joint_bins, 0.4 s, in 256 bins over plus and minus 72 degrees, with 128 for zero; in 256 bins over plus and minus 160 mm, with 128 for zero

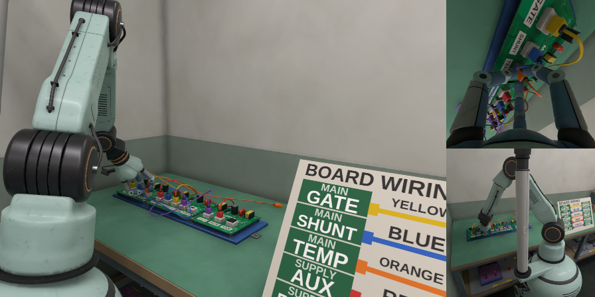R joints -49 29 121 -97 32 137, 395 323 50, 60 2 -80, 80 -1 60, 15, tips 0 -14 143, 15 4 144, -17 6 145. Torso joints 243. Base. Camera -265 -553 401, 77 61 -19, 63 -78 1

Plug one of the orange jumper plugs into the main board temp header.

127 124 128 135 128 121 73 128 121 129 128 130 128 128 130 127 128 128 128 128
